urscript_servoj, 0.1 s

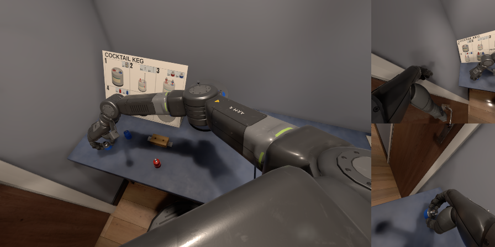R joints 68 -3 -91 54 94 -45 -38, 478 159 67, 1 0 -100, 8 100 0, 24, tips 15 27 124, 23 66 125, 7 65 125, -10 40 60, -21 39 54. L joints 9 128 29 99 122 -81 25, 344 355 611, 0 0 -100, -100 0 0, 96, tips 15 12 123, 21 -106 124, 4 -106 125, -13 -107 122, -28 -104 102. Torso joints 379. Base. Head -23 54. Camera 59 -25 661, 53 -23 -81, -40 -92 0
servoj([1.1827, -0.0441, -1.5836, 0.9359, 1.6352, -0.7904, -0.6690]) # right
rq_move(192) # right
set_thumb([0.015, 0.027, 0.124]) # right
set_index([0.023, 0.066, 0.125]) # right
set_middle([0.007, 0.065, 0.125]) # right
set_ring([-0.010, 0.040, 0.060]) # right
set_little([-0.021, 0.039, 0.054]) # right
servoj([0.1632, 2.2274, 0.5060, 1.7275, 2.1265, -1.4222, 0.4319]) # left
rq_move(0) # left
set_thumb([0.015, 0.012, 0.123]) # left
set_index([0.021, -0.106, 0.124]) # left
set_middle([0.004, -0.106, 0.125]) # left
set_ring([-0.013, -0.107, 0.122]) # left
set_little([-0.028, -0.104, 0.102]) # left
set_torso([0.379])
set_base([0.000, 0.000, 0.0000])
set_head([-0.4084, 0.9497])

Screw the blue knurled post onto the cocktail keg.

servoj([1.2222, 0.0745, -1.5111, 1.0374, 1.7373, -0.9497, -0.8763]) # right
rq_move(231) # right
set_thumb([0.016, 0.042, 0.120]) # right
set_index([0.022, 0.059, 0.123]) # right
set_middle([0.006, 0.058, 0.123]) # right
set_ring([-0.010, 0.040, 0.058]) # right
set_little([-0.021, 0.040, 0.052]) # right
servoj([0.1638, 2.2259, 0.5050, 1.7277, 2.1253, -1.4226, 0.4310]) # left
set_base([0.000, 0.000, 0.0001])
